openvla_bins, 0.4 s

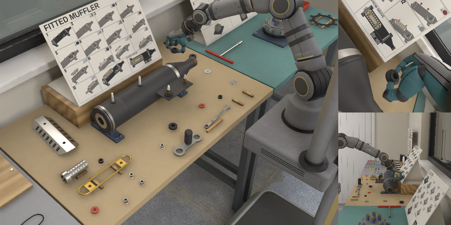R 23 -245 1637, -1 75 66, -87 -33 36, 15, tips 14 20 91, 14 57 91, 5 37 54. Base. Camera 1828, 0 -75 -66

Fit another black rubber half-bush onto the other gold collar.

144 173 67 128 118 120 0 128 128 128 128 127 128 128 128 127 128 128 128
